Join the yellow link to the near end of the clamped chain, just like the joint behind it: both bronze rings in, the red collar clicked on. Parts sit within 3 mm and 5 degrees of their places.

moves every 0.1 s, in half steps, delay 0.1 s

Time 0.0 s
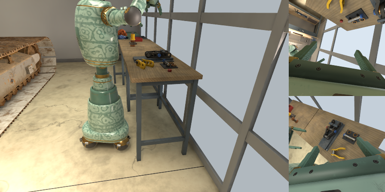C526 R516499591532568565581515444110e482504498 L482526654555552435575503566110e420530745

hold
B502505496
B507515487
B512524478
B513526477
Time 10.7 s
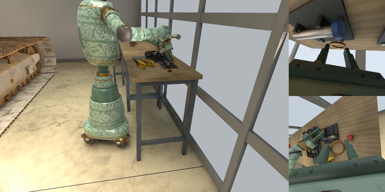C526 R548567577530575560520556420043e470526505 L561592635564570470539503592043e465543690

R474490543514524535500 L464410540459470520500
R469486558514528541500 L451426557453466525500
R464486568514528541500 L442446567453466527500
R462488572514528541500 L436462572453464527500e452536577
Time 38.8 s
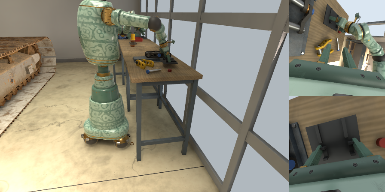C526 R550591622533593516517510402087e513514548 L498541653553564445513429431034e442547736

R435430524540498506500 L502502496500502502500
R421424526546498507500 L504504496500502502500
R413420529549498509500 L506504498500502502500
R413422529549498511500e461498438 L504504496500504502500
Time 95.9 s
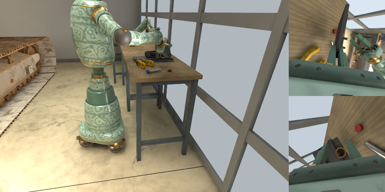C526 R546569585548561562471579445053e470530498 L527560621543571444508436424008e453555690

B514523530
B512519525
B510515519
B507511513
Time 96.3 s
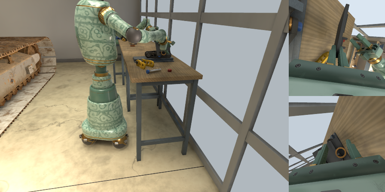C526 R550569611543561567477579443053e483530517 L528560645548571449515436425008e449555707

B504506508
hold
hold
hold
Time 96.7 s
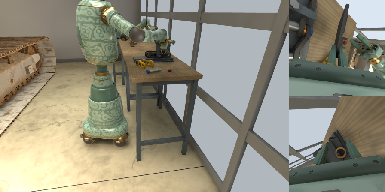C526 R551569618541561568478579442053e487529522 L528560651550571450517436425008e447555712

hold
hold
R490506512 L498498500500500500500
R482514524498502498500
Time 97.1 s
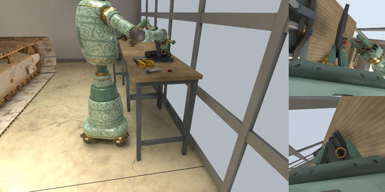C526 R551569618541561568478579442053e487530523 L528560651550571450517436425008e447555711

R479518534496502498500
R477518536
R479518534496500500500
R482518528
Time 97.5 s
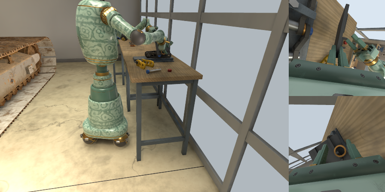C526 R547574625542562566478578441053e489536527 L528561651549572450517436425008e448554711

R488514524
R488512520500502500500
R490510518
R492510514
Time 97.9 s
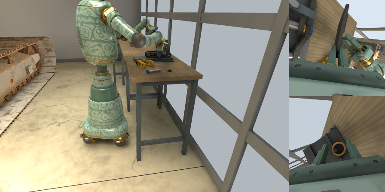C526 R544577630542563565478577440053e489540530 L528561651549572450517436425008e448554711

R496506508
hold
hold
hold
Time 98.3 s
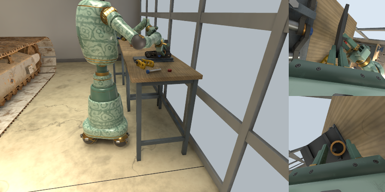C526 R544578632542563565478577440053e489541531 L528561651549572450517436425008e448554711

R498498500500500500460
R498498500500500500460
R498498500500500500460
R500498500500500500490
R500498500500500498490
R498498500500500498490
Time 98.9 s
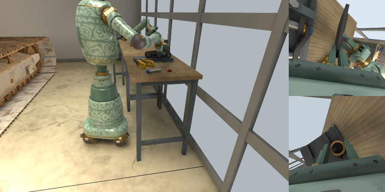C526 R544578632542563565478577440043e489541531 L528560651549572450517436425008e448554711

R498496500
R500494498
R502490496
R502488492
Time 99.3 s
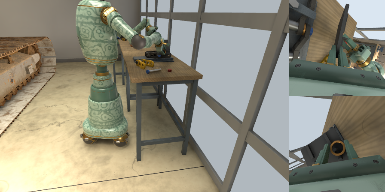C526 R544577631543563565478577440043e489541531 L528561651549571450517436425008e448554711

R504486488
R506486484
R506486484
R504488488
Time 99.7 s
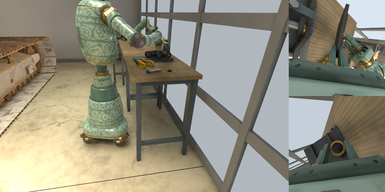C526 R545575629543563565478577440043e489538529 L528561651549571450517436425008e448554711

R502492492
R500496496
hold
hold
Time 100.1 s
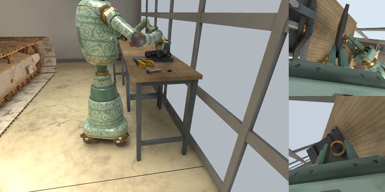C526 R546573627543563565478577440043e489537528 L528561651549571450517436425008e448554711

L496490512
R498500500500500502500 L494482528
R494500502500500506500 L491472544498502498500
R488502506502502508500 L489466554
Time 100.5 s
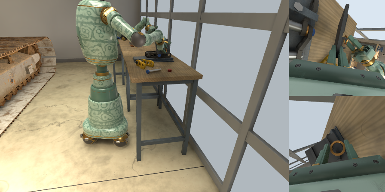C526 R545574627541564565477577440043e489537528 L527558656549571450517436425008e447553715

R482502510502506512500 L485460562496502498500
R476504512502508518500 L485458570
R470504515502508524500 L485456572498502498500
R466506517502510526500 L485454572498502498500
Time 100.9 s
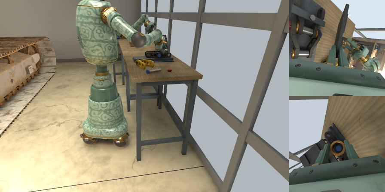C526 R542575629538566564467575443043e489538529 L525550669549570448516434426008e445551723

R464506519504512528500e508506514 L485458566e485482538
R464506521505512530500 L487464558498500498500
R464506519505510530500 L491472542
R462508519503510530500 L495480530498500500500
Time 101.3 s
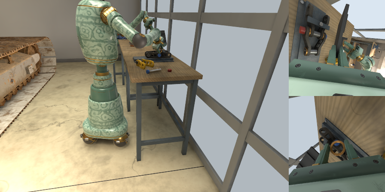C526 R534576634527572564445566449043e491541533 L522542683549569447515433427008e441545733

R464508519502510528500 L496488516
R464508521504512528500 L498494506
R466510521504512528500
R466510521504510528500
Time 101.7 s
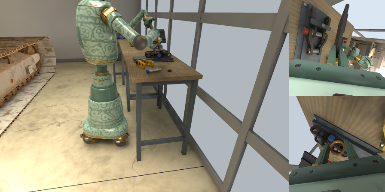C526 R526578638517575564428554456043e492544536 L522541685548569446515433427008e441544735

R470512521502510528500 L498498500498500498500
R472514520502510528500
R474516520504510526500
R474518522504510526500 L500496500500500498500
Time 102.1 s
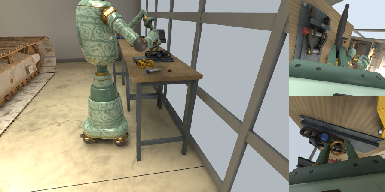C526 R520582643507576565415539463043e492548540 L522541685548569446515433427008e441545735

R476518522502510524500
R478520522502510524500
R478522522504510524500 L498498498
R480522522504508524500 L498498498
